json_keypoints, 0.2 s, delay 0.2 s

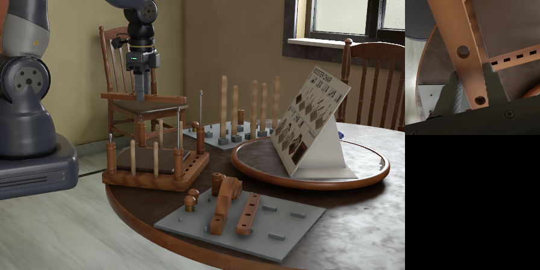R 382 74 261, 0 0 -100, 65 76 0, 29. Base. Camera -81 -1222 535, 43 86 -27, 90 -44 1
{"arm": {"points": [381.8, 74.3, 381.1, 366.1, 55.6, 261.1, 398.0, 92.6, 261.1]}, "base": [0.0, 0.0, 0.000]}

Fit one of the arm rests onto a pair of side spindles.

{"arm": {"points": [381.8, 73.7, 361.0, 375.5, 65.9, 241.0, 388.6, 81.1, 241.0]}}
